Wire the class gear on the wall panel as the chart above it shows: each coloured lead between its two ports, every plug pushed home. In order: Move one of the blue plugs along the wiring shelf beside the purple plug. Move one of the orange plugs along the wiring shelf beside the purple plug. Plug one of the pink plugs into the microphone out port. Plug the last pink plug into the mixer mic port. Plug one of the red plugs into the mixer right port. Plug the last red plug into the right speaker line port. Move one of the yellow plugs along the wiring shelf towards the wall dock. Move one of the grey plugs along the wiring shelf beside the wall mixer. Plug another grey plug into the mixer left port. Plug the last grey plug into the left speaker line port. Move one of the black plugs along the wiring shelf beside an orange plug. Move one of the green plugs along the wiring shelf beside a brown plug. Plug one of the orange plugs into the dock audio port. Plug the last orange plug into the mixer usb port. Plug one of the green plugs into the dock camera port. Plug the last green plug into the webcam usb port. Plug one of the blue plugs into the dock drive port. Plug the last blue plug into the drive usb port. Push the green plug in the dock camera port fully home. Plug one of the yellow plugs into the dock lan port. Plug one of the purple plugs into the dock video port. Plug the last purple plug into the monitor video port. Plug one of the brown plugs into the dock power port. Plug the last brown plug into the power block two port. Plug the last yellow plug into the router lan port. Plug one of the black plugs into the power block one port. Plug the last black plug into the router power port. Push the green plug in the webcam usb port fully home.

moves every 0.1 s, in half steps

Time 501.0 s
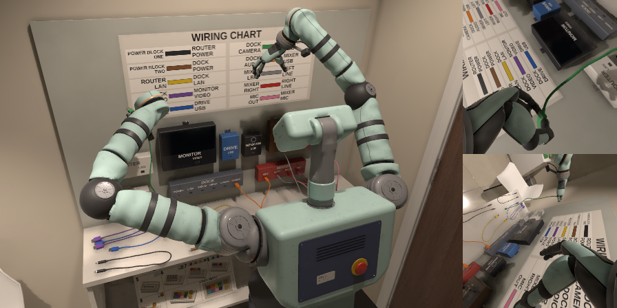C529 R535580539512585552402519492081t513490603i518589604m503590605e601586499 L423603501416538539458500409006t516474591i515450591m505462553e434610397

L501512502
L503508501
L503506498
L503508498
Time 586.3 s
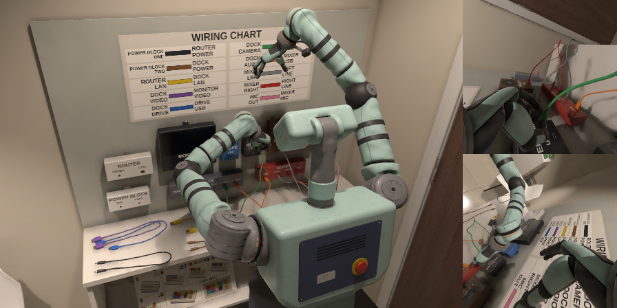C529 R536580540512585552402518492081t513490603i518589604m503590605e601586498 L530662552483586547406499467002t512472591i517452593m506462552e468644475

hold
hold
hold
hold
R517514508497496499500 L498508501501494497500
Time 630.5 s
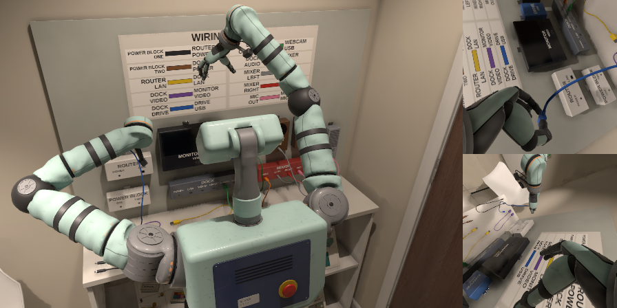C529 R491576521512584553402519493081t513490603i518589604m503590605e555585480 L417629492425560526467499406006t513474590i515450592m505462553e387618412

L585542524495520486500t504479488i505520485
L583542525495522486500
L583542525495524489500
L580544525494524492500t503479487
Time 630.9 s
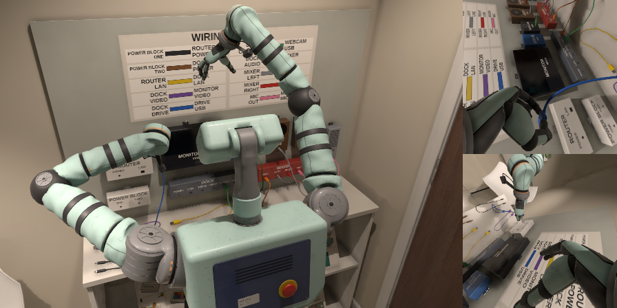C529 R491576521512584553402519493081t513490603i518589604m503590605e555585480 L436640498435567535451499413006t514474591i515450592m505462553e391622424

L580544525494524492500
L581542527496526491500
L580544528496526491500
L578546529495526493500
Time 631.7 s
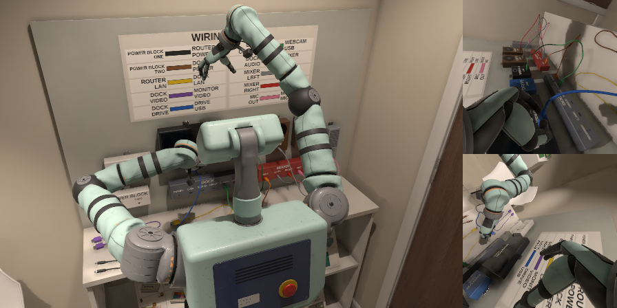C529 R491576521512584553402519493081t513490603i518589604m503590605e555585480 L468661511457576549424499435006t514474591i515450592m505462553e404639445

L564560533498524497500
L563560535498526497500
L558564538497526495500
L543568545497524495500
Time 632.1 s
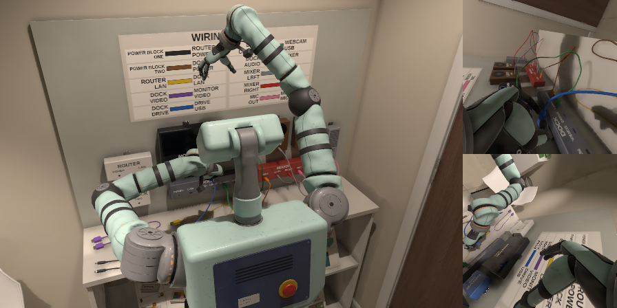C529 R491576521512584553402518493081t513490603i518589604m503590605e555585480 L484678521470579554412499452006t514474591i515450592m505462553e412650452

L528570551497522495500
L515564550499518496500
L509556545499514496500
L505544535499512496500
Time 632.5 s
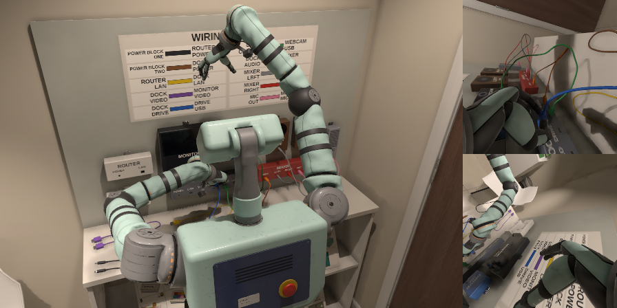C529 R491576521512584553402519493081t513490603i518589604m503590605e555585480 L488692532480581555407501464006t514474591i515450592m505462553e419660454

L502532528501510497500
L499524520500506500500
L499516513500504500500
L499506506t502480488i504519487
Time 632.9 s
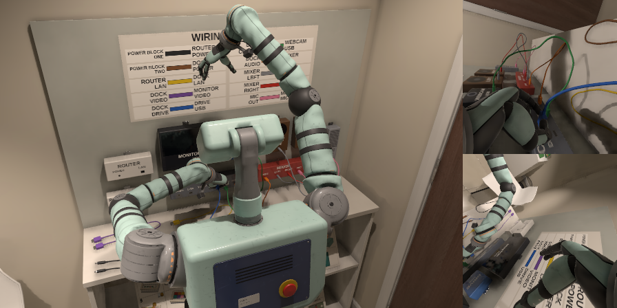C529 R491576521512584553402518493081t513490603i518589604m503590605e555585480 L488697536483582555405501468006t514474591i515450592m505462553e422662455

L500500500t502484491i504515490m500500499
Lt501489494i502511493
Lt501490495i502510494
hold
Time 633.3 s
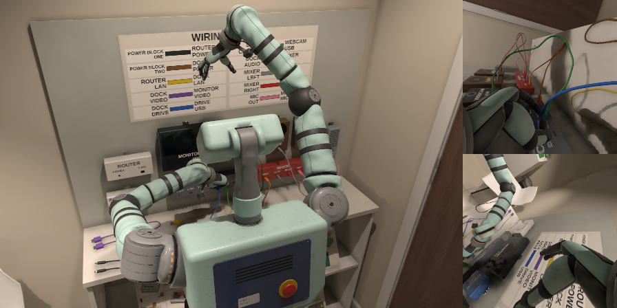C529 R491576521512584553402518493081t513490603i518589604m503590605e555585480 L488697536483582555405502468006t514474591i515450592m505462552e422663455

Lm500500501
hold
L498496497
hold
hold
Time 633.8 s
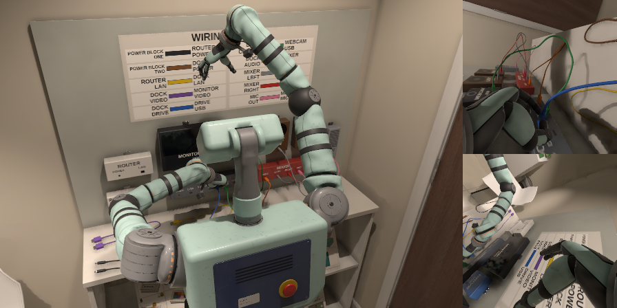C529 R491576521512584553402518493081t513490603i518589604m503590605e555585480 L488697536483581555405502468006t514474591i515450592m505462553e421663455

hold
L499516506499498496500
L496534512497496492500
L495536513497496492500
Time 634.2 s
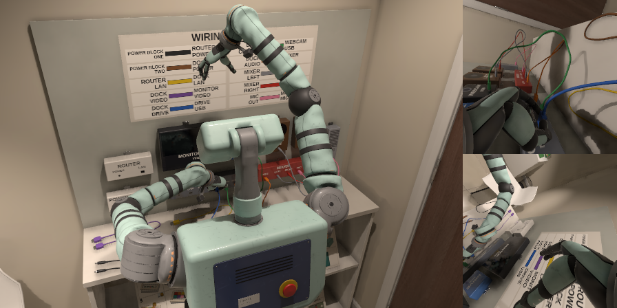C529 R491576521512584553402518493081t513490603i518589604m503590605e555585480 L488702538485583554406505467006t514474591i515450592m505462553e423665455

L495528511
L497516509499500498500
L497508509497502499500
L496504508498504501500
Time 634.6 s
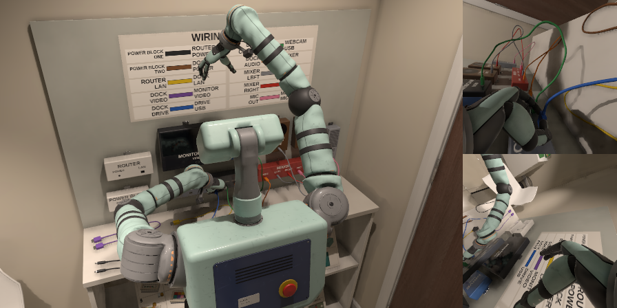C529 R491576521512584553402518493081t513490603i518589604m503590605e555585480 L487707541486584552406505467006t514474591i515450592m505462553e425667455

L496500505
L498498504498502501500
L500496500
hold
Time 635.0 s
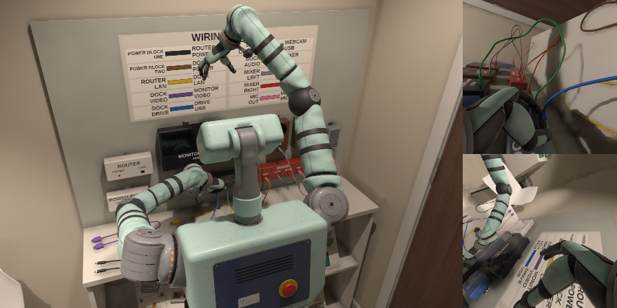C529 R491576521512584553402518493081t513490603i518589604m503590605e555585480 L486707542486584552405504468006t514474591i515450592m505462553e426667456

hold
hold
L500496500
L501496502
L501496502
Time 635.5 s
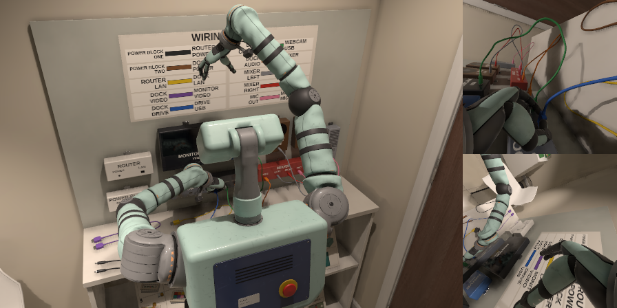C529 R491576521512584553402518493081t513490603i518589604m503590605e555585480 L486707543487584552405504468006t514474591i515450592m505462553e426667456

L498496504
L496496505501500502500
L496496505t502488494i503511493
L496498505t502486493i503513492
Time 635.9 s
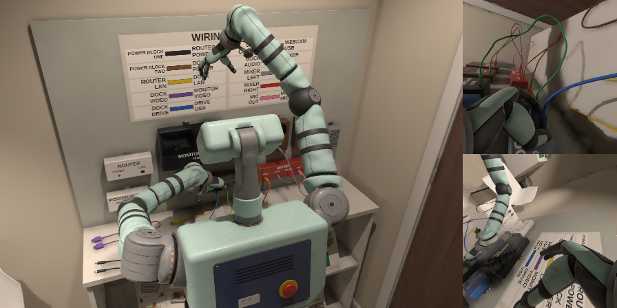C529 R491576521512584553402518493081t513490603i518589604m503590605e555585480 L486707544486584552405504469006t515474590i518450592m505462553e427666456

L496498505500502500500t502484492i502515491
L497498507498502501500t502482491i500516490
L496500508t502480489i503518488
L496500508t501478488i504520486
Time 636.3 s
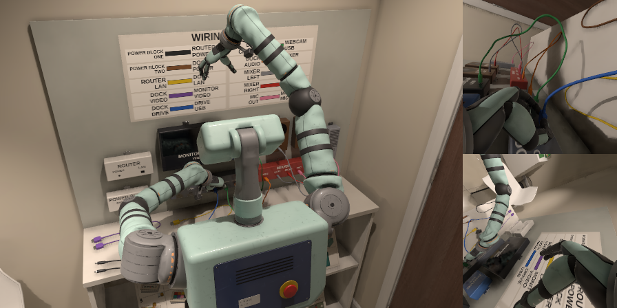C529 R492576521512584553402518493081t513490603i518589604m503590605e555585480 L486706544486584552405503470006t516474590i515450592m505462553e428666457

hold
hold
hold
L496500505
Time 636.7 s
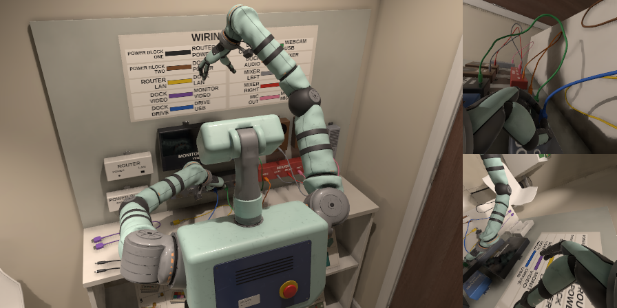C529 R491576521512584553402518493081t513490603i518589604m503590605e554585480 L486706545486584552405503469006t516474590i516450592m505462553e428666457

L495500503505500504500
L497500502509502506500
L498500504510502508500
L498500504509500506500
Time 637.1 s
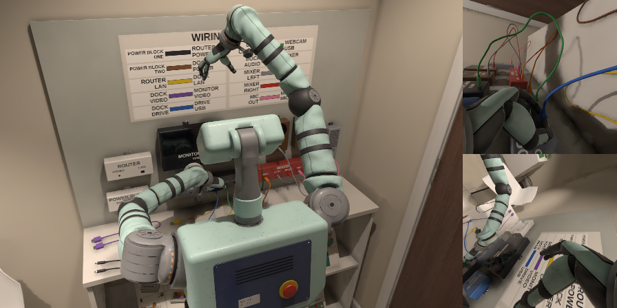C529 R491576521512584553402518493081t513490603i518589604m503590605e554585480 L486706545483580557404501471006t516474590i516450592m505462553e427666457

L496500505
L496500508
L494500509
L494500509
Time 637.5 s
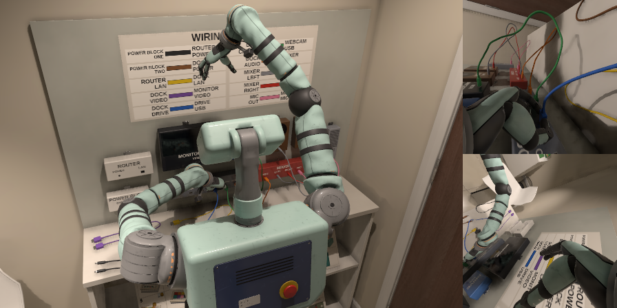C529 R492576521512584553402518493081t513490603i518589604m503590605e554585480 L486706545483580558404501471006t516474590i516450592m505462553e427666456

L494500512
hold
L494500509
hold
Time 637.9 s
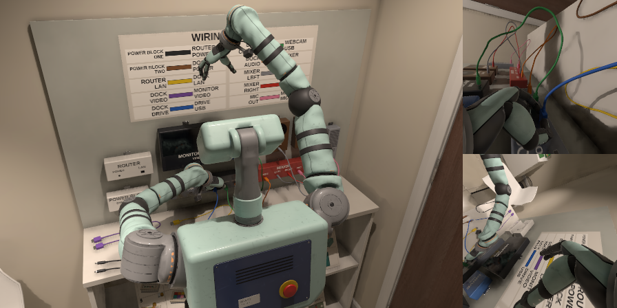C529 R491576521512584553402518493081t513490603i518589604m503590605e554585480 L485706546483580558404501470006t516474591i516450592m505462553e428666457

L496498505
hold
hold
hold
L499498498t500488495i502511494
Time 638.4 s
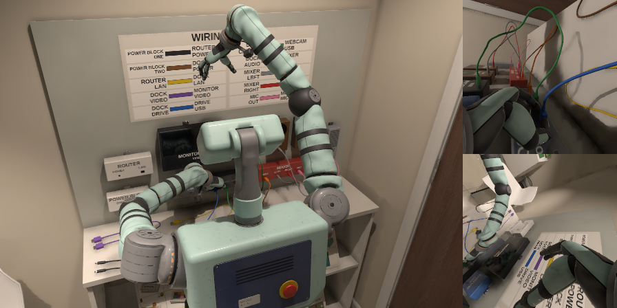C529 R491576521512584553402518493081t513490603i518589604m503590605e554585480 L485706547483580558404501470006t516474591i516450592m505462553e428666457

L501496494t499500500i500501500
L503496493t500501500i499499500
L503494493t500502500i497498500
L504486488t500502500i499498500
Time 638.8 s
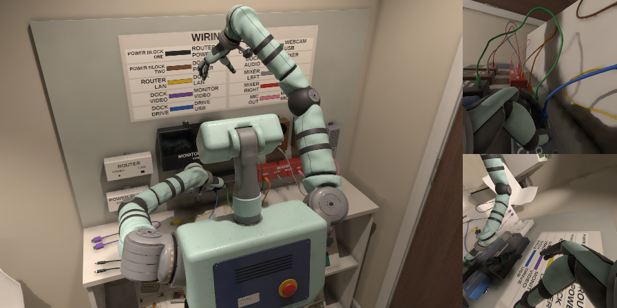C529 R491576522512584553402518493081t513490603i518589604m503590605e555585480 L485706546482580558405501470008t516475591i516448592m505462553e427666457

L505474479t500503499i500497499
L508464473t500504500i500495500m500500501
L511454466t499501500i499496500m500501504
L515436455i499498500m500500505
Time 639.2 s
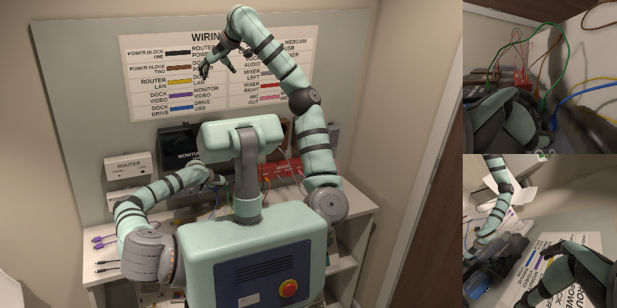C529 R491576521512584553402518493081t513490603i518589604m503590605e555585480 L487699541482579558405501470013t516479591i516444592m505462554e423664456

L520422448500496500500m500500505
L519414450494488499500m500500505e487446506
L518406459491480497500t499500500m500501504
L518402463489476495500m500501503
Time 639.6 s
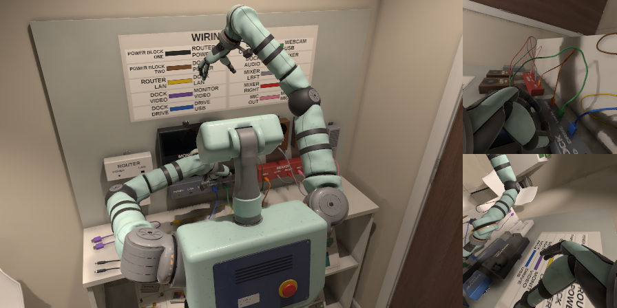C529 R491576521512584553402518493081t513490603i518589604m503590605e555585480 L491681530479581554407501462012t515478591i515444592m505463560e420653456

L518400466489472495500m500501502
L518400466489472495500
L516408467491474497500
L507442478493484497500
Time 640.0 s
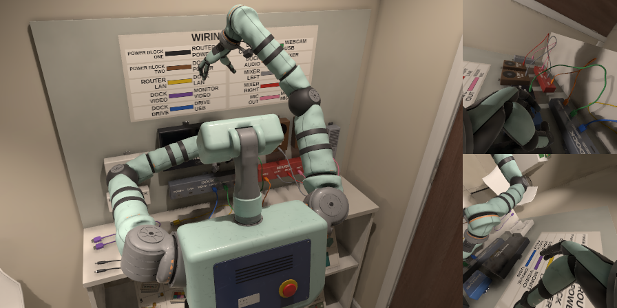C529 R491576521512584553402518493081t513490603i518589604m503590605e555585480 L494663524473585544416501446012t514478591i515444592m505464562e423636458

L502478492
hold
hold
L501498497
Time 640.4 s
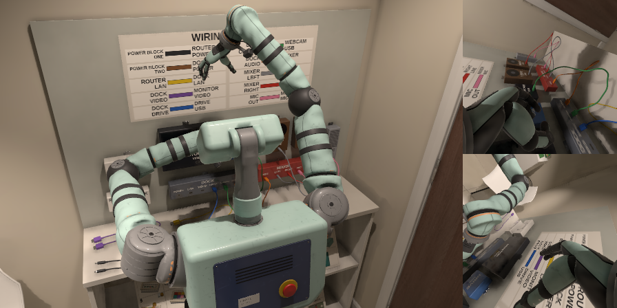C529 R491576521512584553402518493081t513490603i518589604m503590605e555585480 L494658522471587541418500442012t514478591i515444592m505464562e424634458

hold
hold
hold
L501498497
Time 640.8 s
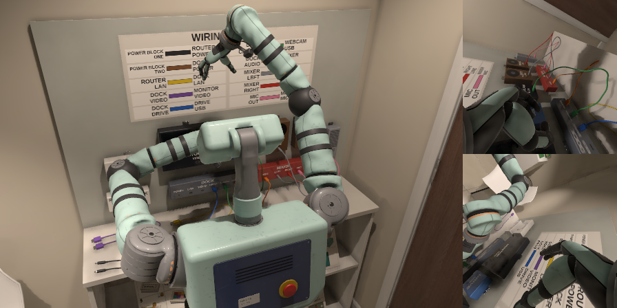C529 R491576521512584553402518493081t513490603i518589604m503590605e555585480 L494658522471587541418500442012t514478591i515444592m505464562e424634458

hold
hold
hold
L459496480501488502500t500499500i499501500
L418496462502476503500
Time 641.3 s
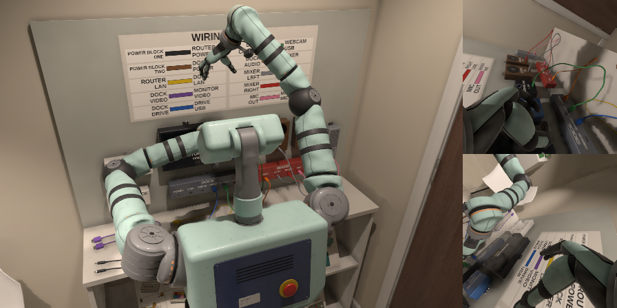C529 R492576522512584553402518493081t513490603i518589604m503590605e555585480 L491658521469586540421500439011t514478591i515444592m505464562e421633457

L402498456502474503500i500501500
L399498455501474502500
L400496457501472502500
L403496458502472503500
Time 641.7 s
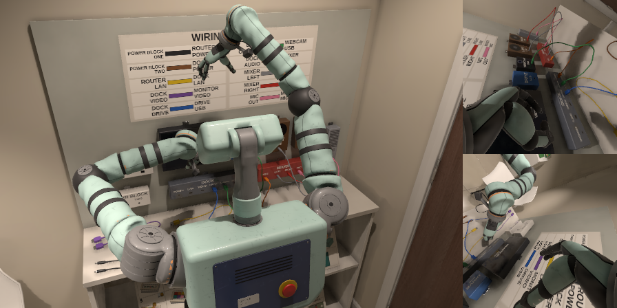C529 R491576521512584553402518493081t513490603i518589604m503590605e555585480 L466658510460585535436501423010t514477591i515445592m505464562e405631446

L404496459502472503500
L403496458501472502500
L403496458499472503500
L403496458501472504500
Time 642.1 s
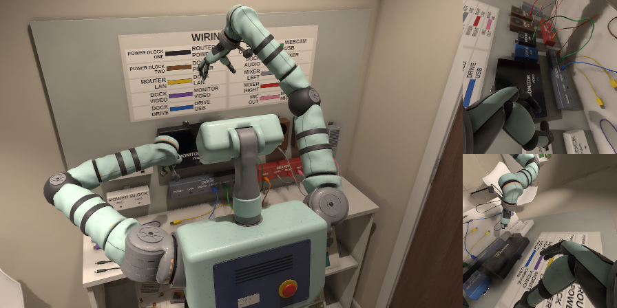C529 R491576521512584553402518493081t513490603i518589604m503590605e555585480 L444658502452584527453502412010t514477591i515445592m505464562e393629431

L403496458502472503500
L403498458501472502500
L401498459501472502500
L404502459502472503500
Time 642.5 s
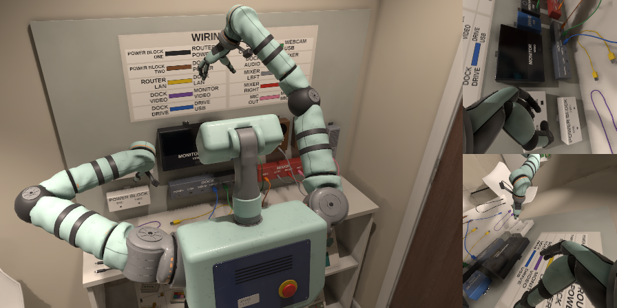C529 R491576521512584553402518493081t513490603i518589604m503590605e555585480 L422658493447583518472503404010t514477591i515445592m505464562e385627414

L411520462501470504500
L422542468499466503500
L449570479501468502500
L476592490501470502500
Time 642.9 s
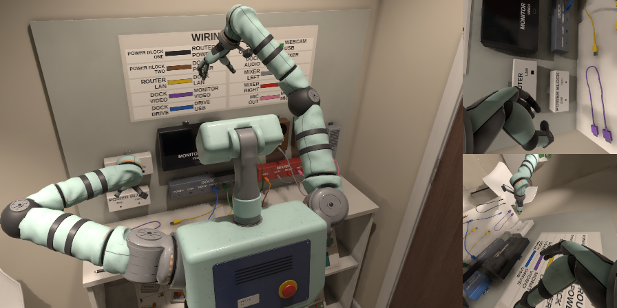C529 R491576521512584553402519493081t513490603i518589604m503590605e555585480 L407671486443582506496504400010t514477591i515445592m505464562e382630404

L493600497499472503500
L501602502501474502500
L503602501500476500500
L503602498500480500500
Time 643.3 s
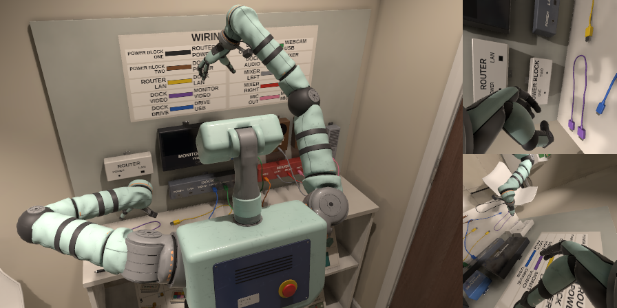C529 R491576521512584553402519493081t513490603i518589604m503590605e554585480 L406695486443582494515503401010t514477591i515445592m505464562e383642413

L503602498501486502500
L502600499501492502500e513558523
L503590498500498500500
L504572499
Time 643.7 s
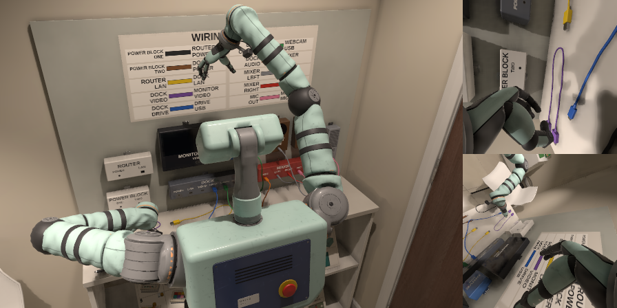C529 R491576521512584553402519493081t513490603i518589604m503590605e555584480 L406716486443582491521503402010t514477591i515445592m505464562e385655417

L504540499
L502510499
hold
hold
hold
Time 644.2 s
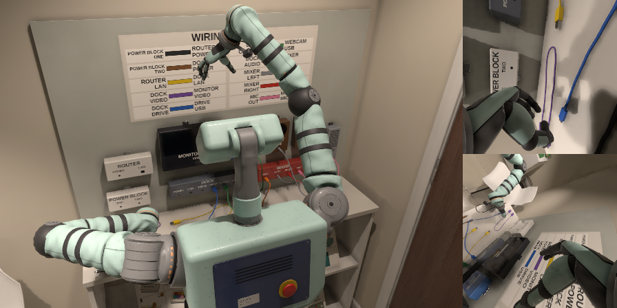C529 R491576521512584553402519493081t513490603i518589604m503590605e555585480 L406720486443582491520504402010t514477591i515445592m505464562e386658418

hold
hold
L503496501
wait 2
L502496499
hold
L502508499
L502528499501502497500
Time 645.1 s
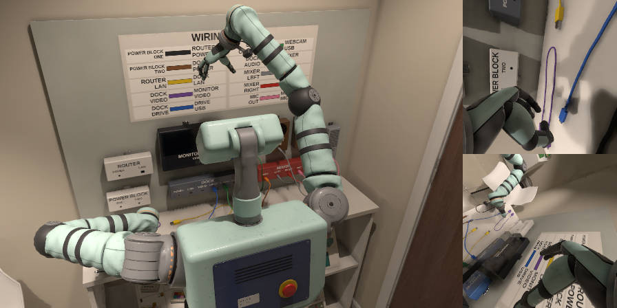C529 R491576521512584553402519493081t513490603i518589604m503590605e555585480 L406721487443582491520503402010t514477591i515445592m505464562e386659418

L499536498
L499532498
L502526499
L503520498
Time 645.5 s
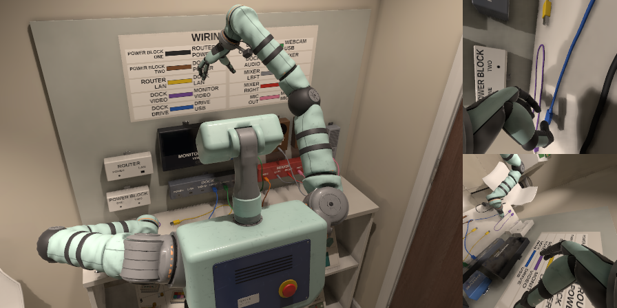C529 R491576521512584553402519493081t513490603i518589604m503590605e555585480 L406729487444582492519503402010t514477591i515445592m505464562e387663418

L502514499
L502510499
L502506499
Lt501500500
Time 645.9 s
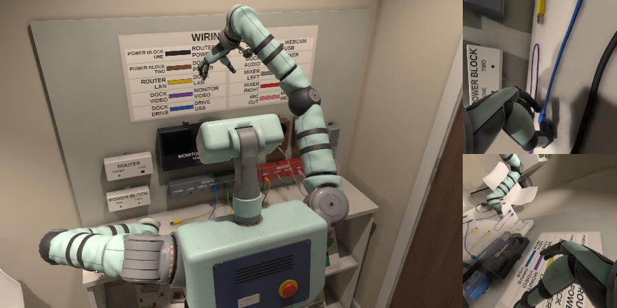C529 R491576521512584553402518493081t513490603i518589604m503590605e555585480 L406731487444582492519504402010t513477590i515445592m505464562e388665418

hold
hold
Lt501496500i500505500
hold
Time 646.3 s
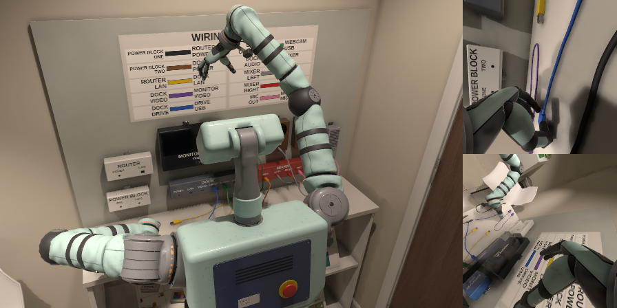C529 R491576521512584553402519493081t513490603i518589604m503590605e555585480 L406731487444582492519504402009t513476590i514445591m505464562e388665418

hold
Li501505500
Lt501498500
Lt501498501i501505501
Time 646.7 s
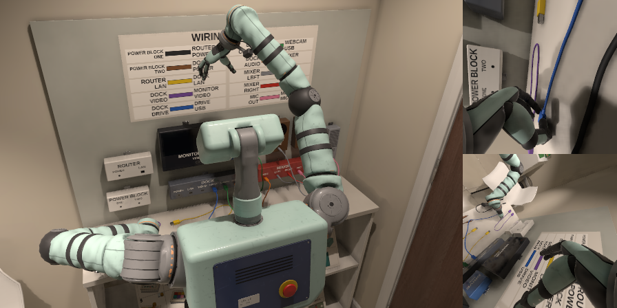C529 R491576521512584553402518493081t513490603i518589604m503590605e555585480 L406731487444582492519504402004t514473590i515449591m505464562e388665418

Lt501501500i500501500
Lt501497498i501504497m500500499
Lt501493496i501508495m500500497
Lt502492496i502509495
Lt502491496i502509496m500500497
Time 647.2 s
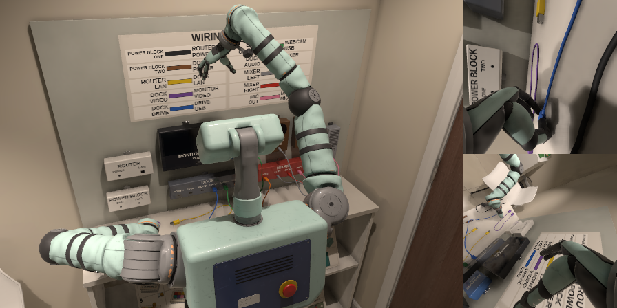C529 R491576521512584553402519493081t513490603i518589604m503590605e555585480 L406731487444582492519504402003t514472589i515451590m505463560e388665418

Lm500500497
hold
Li501510496m500500497
hold
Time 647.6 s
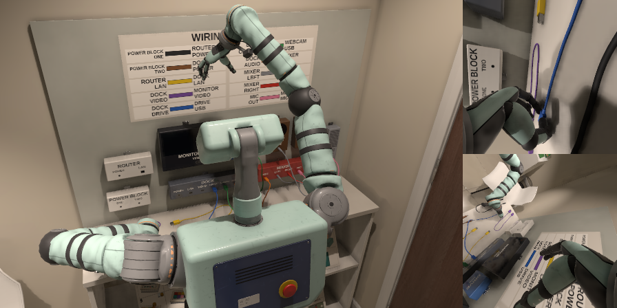C529 R491576521512584553402519493081t513490603i518589604m503590605e555585480 L406731487444582492519504402002t515472589i517451590m505463557e388665418

L502498499
L501492502500498500500t501490496m500500498
L497488509502494499500e504496512
L491486523503490501500t501492497i499508496m500499498e509496523
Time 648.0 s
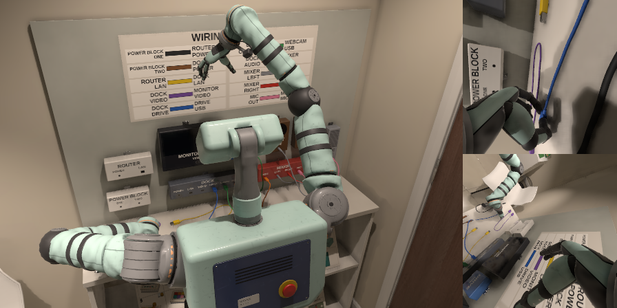C529 R491576521512584553402519493081t513490603i518589604m503590605e555585480 L405730488445583491522504402002t515472590i518452591m505463554e388664419

L492490530504486502500t501495498i499505498
L489492534505482504500t501496498i499504498m500499499
L489494530504484502500
L491496523504488502500
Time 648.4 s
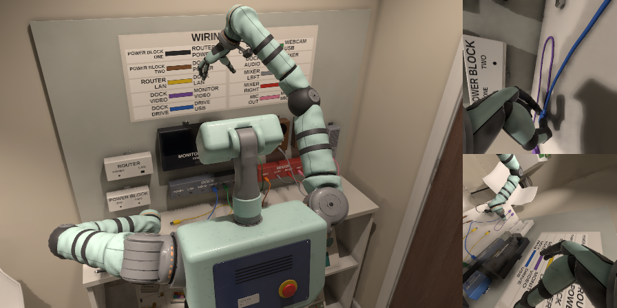C529 R491576521512584553402519493081t513490603i518589604m503590605e555585480 L403729495445582487533507406003t515472590i515451592m505462553e391666424

L494498516504492502500
L500502510503494501500
L499504503
L502504499
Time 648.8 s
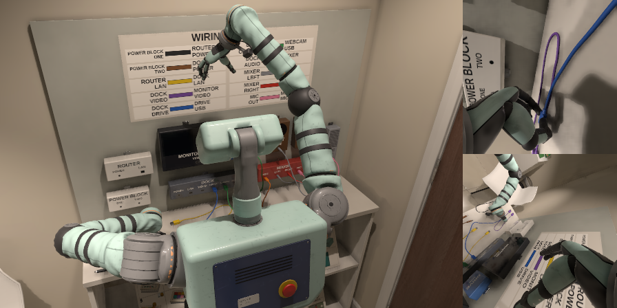C529 R491576521512584553402519493081t513490603i518589604m503590605e555585480 L402730498445582485538509408003t515472590i515451592m505462553e393667426

L502504499
L502504499
L502506499t500494498i501506498
Lt500492497i501507497
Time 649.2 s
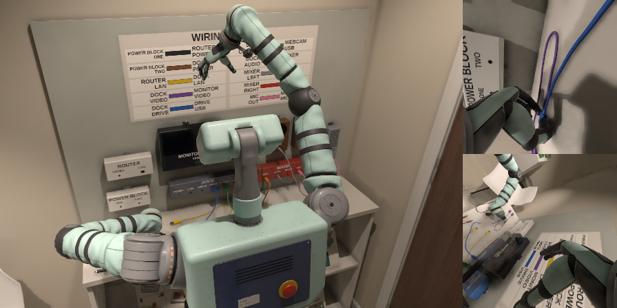C529 R491576521512584553402518493081t513490603i518589604m503590605e555585480 L402731498444582486537510408003t515473590i515452591m505462553e393668427

L503506498t500491497i501508497
Lt501490496i502509496
Lt501489495i502510495
hold
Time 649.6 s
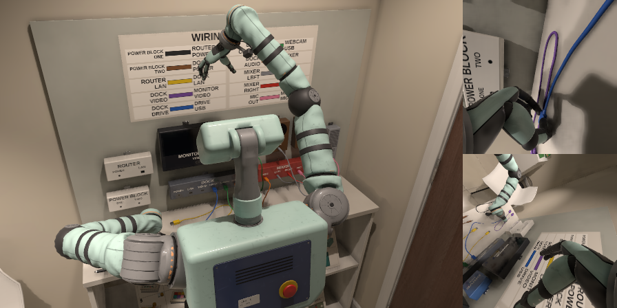C529 R491576521512584553402518493081t513490603i518589604m503590605e554585480 L402731498444582486538510408003t515472590i516452591m505462553e393668427

hold
Lt502483491i503515491
Lt503479487i505519487
Li505519486
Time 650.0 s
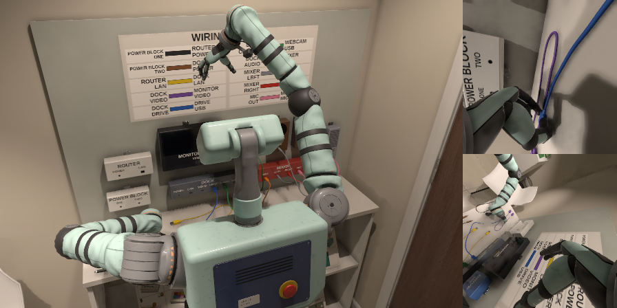C529 R491576521512584553402518493081t513490603i518589604m503590605e554585480 L402731498445582486537510408003t515472590i515452591m505462553e393668427

hold
hold
L503498498t503478486i505520486
L506490498
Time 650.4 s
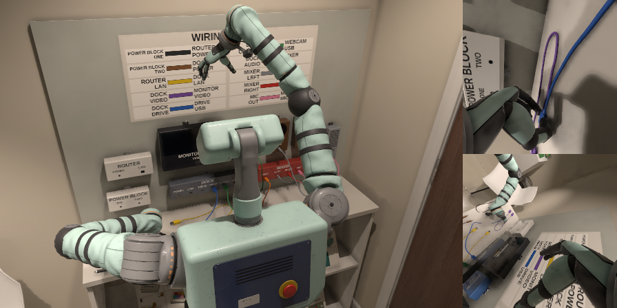C529 R491576521512584553402519493081t513490603i518589604m503590605e554585480 L402731498445582486537509408003t515472591i515452592m505462553e393668427

L506478498
L508466497501500502500t502479487i504519487
L513452494t501483490i503516490m500500499e495478503
L519440492t501487493i503512493e495472506
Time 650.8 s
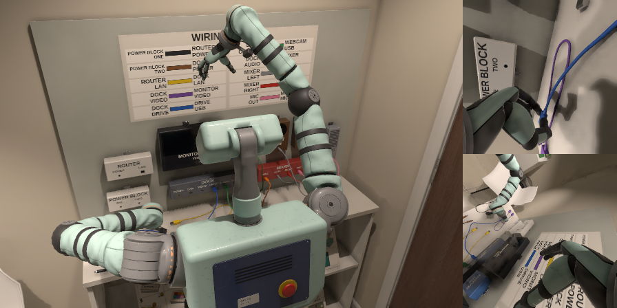C529 R491576521512584553402519493081t513490603i518589604m503590605e555585480 L404722497444582486537510408003t515472591i516452592m505462553e392665426

L525430490i502512493e496472505
L526424489t501485492i503514491e496472505
L524432489t502483490i504516489e497474507
L522446492t502481489i504517488
